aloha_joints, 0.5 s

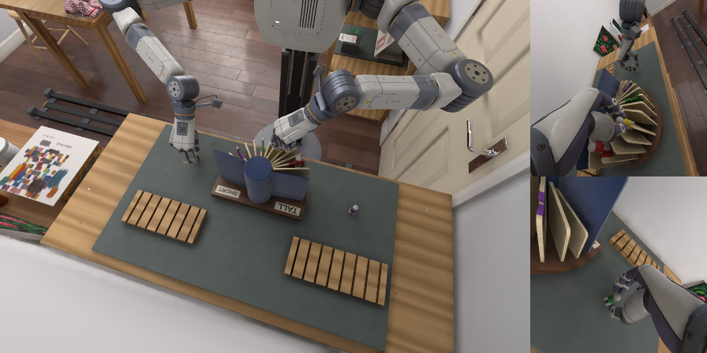R joints 83 60 -107 116 39 -52 70, 529 -236 926, 0 0 -100, 99 12 0, 26, tips 15 26 124, 24 67 126, 7 68 126, -10 40 66, -22 39 59. L joints 77 45 -75 114 81 -60 1, 496 65 1060, 3 -2 -100, -41 91 -3, 5, tips 14 -38 124, 23 -57 125, 6 -58 125, -10 -43 56, -22 -42 51. Torso joints 759. Base. Camera 910 128 1678, -43 -13 -89, -27 96 -1
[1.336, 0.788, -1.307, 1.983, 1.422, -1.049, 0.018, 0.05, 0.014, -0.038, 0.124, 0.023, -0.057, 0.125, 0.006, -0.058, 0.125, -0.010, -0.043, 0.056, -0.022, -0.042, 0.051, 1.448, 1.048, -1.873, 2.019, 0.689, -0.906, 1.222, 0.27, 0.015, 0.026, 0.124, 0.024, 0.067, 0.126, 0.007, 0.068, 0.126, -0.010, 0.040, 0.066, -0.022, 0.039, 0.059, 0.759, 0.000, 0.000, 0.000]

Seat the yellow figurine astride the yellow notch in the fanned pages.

[1.337, 0.787, -1.308, 1.983, 1.420, -1.050, 0.019, 0.13, 0.014, -0.033, 0.124, 0.024, -0.062, 0.125, 0.006, -0.063, 0.125, -0.010, -0.043, 0.056, -0.021, -0.041, 0.052, 1.448, 1.048, -1.872, 2.019, 0.689, -0.906, 1.222, 0.08, 0.015, 0.034, 0.124, 0.024, 0.055, 0.125, 0.007, 0.057, 0.125, -0.010, 0.040, 0.066, -0.021, 0.039, 0.059, 0.759, 0.000, 0.000, 0.000]
